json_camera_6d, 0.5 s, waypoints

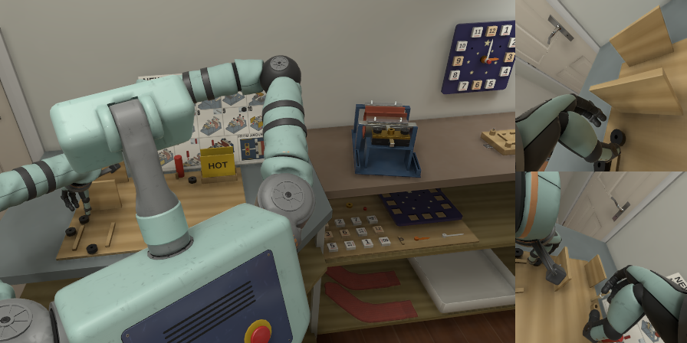R -309 -44 1032, 3 84 54, -73 -35 59, 19, tips 13 17 90, 14 61 92, 5 36 62. L -458 96 1050, 3 84 54, 83 28 -48, 39, tips 13 -14 104, 18 -65 105, 3 -65 105. Base. Camera 688, -3 -84 -54
{"right": {"position": [-0.309, -0.044, 1.032], "rotation": [-0.685, 0.411, -0.602, -0.728, -0.354, 0.587], "gripper": 0.019, "thumb": [0.013, 0.017, 0.090], "index": [0.014, 0.061, 0.092], "middle": [0.005, 0.036, 0.062]}, "left": {"position": [-0.458, 0.096, 1.050], "rotation": [0.552, -0.464, 0.693, 0.834, 0.278, -0.477], "gripper": 0.039, "thumb": [0.013, -0.014, 0.104], "index": [0.018, -0.065, 0.105], "middle": [0.003, -0.065, 0.105]}, "base": [0.000, 0.000, 0.000]}

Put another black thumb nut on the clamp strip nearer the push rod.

{"right": {"position": [-0.311, -0.044, 1.032], "rotation": [-0.686, 0.410, -0.601, -0.727, -0.354, 0.589], "gripper": 0.019, "thumb": [0.014, 0.017, 0.090], "index": [0.013, 0.061, 0.092], "middle": [0.005, 0.036, 0.062]}, "left": {"position": [-0.459, 0.122, 1.066], "rotation": [0.544, -0.469, 0.695, 0.838, 0.279, -0.468], "gripper": 0.039, "thumb": [0.013, -0.013, 0.104], "index": [0.018, -0.065, 0.104], "middle": [0.003, -0.065, 0.105]}, "base": [0.000, 0.000, 0.000]}
